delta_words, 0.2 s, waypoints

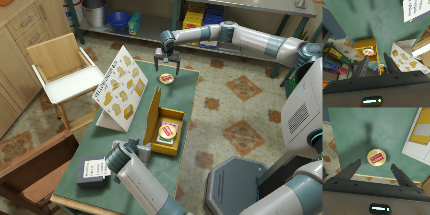R 57 910 996, 4 98 17, -97 0 24, 116. L -64 787 421, 15 79 60, -97 0 24, 57. Base. Camera 1004, 2 79 61, 100 -2 0

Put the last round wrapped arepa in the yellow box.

R down 26 away 5 tipaway 0 close 3 L down 1 tipnear 1 ccw 1 B500501500
